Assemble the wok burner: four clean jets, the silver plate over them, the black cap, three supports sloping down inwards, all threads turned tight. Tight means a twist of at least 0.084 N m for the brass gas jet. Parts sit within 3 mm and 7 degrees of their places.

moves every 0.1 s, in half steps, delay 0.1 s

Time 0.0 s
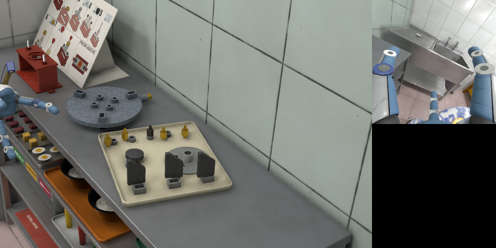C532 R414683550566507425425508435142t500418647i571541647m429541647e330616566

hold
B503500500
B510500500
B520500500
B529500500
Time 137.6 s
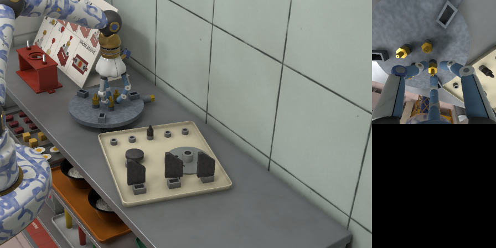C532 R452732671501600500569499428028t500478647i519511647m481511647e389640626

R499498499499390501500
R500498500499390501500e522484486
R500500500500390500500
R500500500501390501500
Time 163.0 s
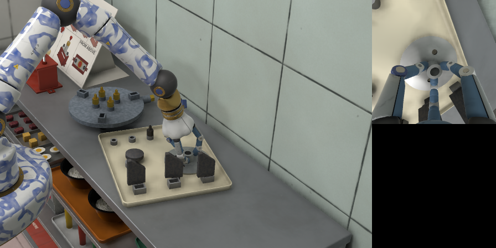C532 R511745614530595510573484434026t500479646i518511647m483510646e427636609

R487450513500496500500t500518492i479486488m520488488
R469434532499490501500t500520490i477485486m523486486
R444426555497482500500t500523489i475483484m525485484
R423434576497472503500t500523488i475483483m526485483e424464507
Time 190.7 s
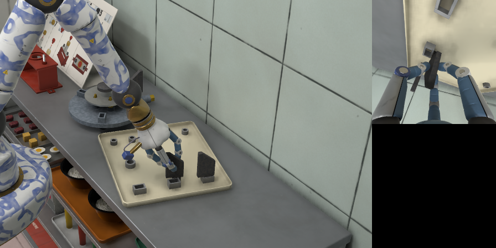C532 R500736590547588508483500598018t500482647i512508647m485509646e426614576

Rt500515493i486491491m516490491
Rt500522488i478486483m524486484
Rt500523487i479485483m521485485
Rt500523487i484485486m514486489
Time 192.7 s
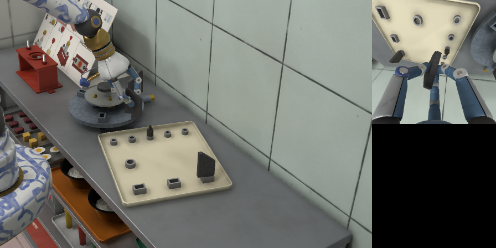C532 R466708636545589495512499599006t500484647i506506644m494506643e380613596

R424470604500520500500
R422474606500520500500
R424478607500520500500i491481489m507483492e461552557
R424484607500520500500
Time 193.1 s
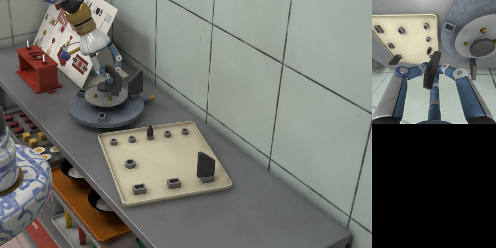C532 R450702657544589488527500596006t500483647i506505644m494506644e371622607

R422492609500520500500
R425502606499520499500t500525485i492481489m505483492
R425518606499520499500
R428536603500520497500
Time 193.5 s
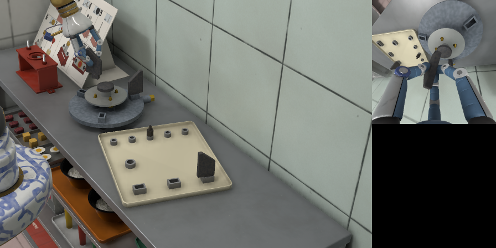C532 R435701677543589482539500592006t500483647i506505644m494505644e369632617

R443558581501518499500
R460576559500516500500
R478570534500512500500
R492554514
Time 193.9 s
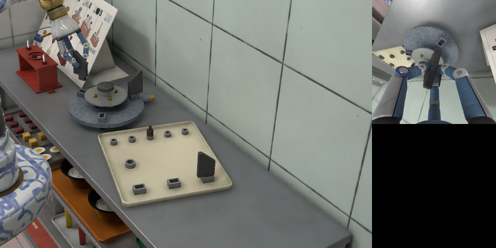C532 R423715693541588476551500586006t500483647i506505644m494505644e372654631

R500530503e494520509
R501510499e494508503
hold
R501498499500502500500
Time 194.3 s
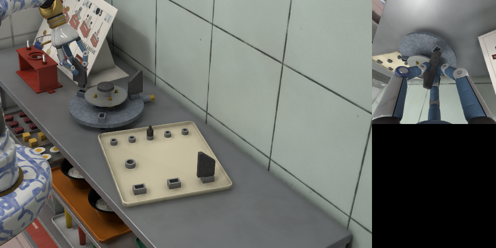C532 R423719694541588476552499586006t500483647i506505644m494505644e371656632

Rt501526484m504482492
hold
hold
R500502500499500499500
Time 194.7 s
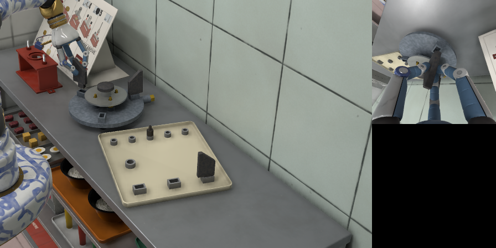C532 R423719694541588476552499585006t500483647i506505644m494505644e371656632

R500506503497502497500
R500510503494504497500
R501512501496504499500
R501512501499504499500
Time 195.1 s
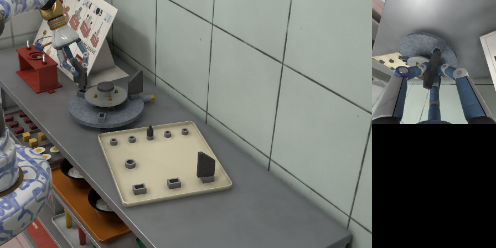C532 R423722694542587472554501584006t500483647i506505644m494505644e373660634

R501510501499502499500
R500510500
R499512499
R499512499t501526484i492482490m503483493
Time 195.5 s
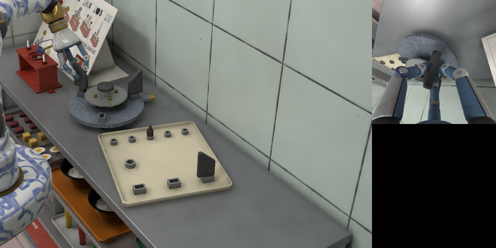C532 R423724694542586471555501584006t500483647i506505644m494505644e374662635

R500514500
R500512500
R499510499
Rt501527484
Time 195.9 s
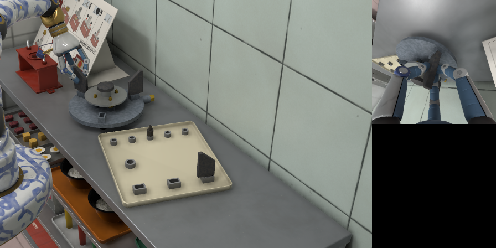C532 R423727694542586471555501584006t500483647i506505644m493505644e373663635

R500500500
hold
hold
Rt501523487i493485492m504485494
Rt500510495i497494497m502495498
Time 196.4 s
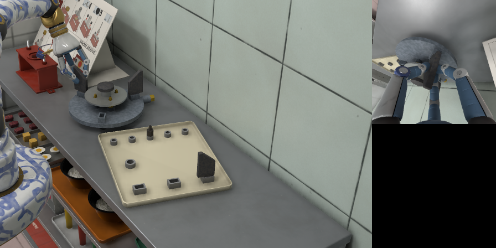C532 R423727694542586471555501584006t500483647i506505644m493505644e373663635

Rt500499500i501500500m499500500
Rt500499500i501501500m499500500
Rt500499500i502501500m498501500
Rt500499500i502501500m498501500
Rt500496499i505502500m495502500
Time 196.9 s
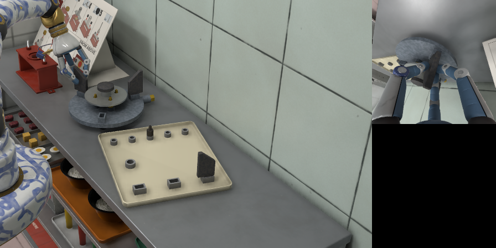C532 R423728694542586471555501584012t500480647i508507644m492507644e373664635

R501498499t500491499i514506501m487506501
Rt500493500m488505502
Rt500498500i509504502
R499498501i504502501
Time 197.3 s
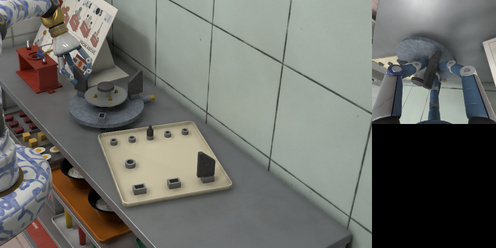C532 R424727694542586471555501584033t500473647i520512646m480512646e373663635

R493486504
R486470509m499500501
R475444517
R472428517500498500500
